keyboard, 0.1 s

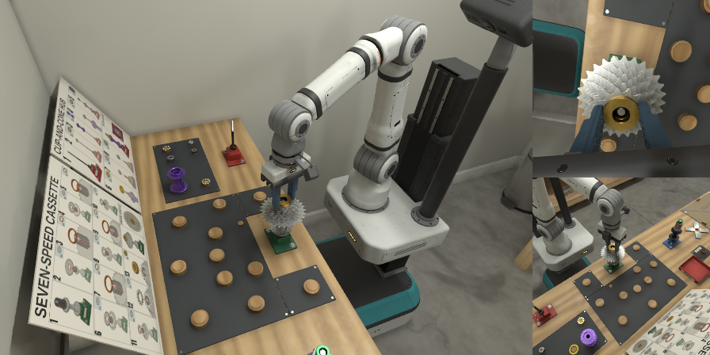R 59 607 618, 0 100 0, -80 0 -60, 38. Camera 762, 2 66 75, 100 -3 0

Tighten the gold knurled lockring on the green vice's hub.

> e12 x8
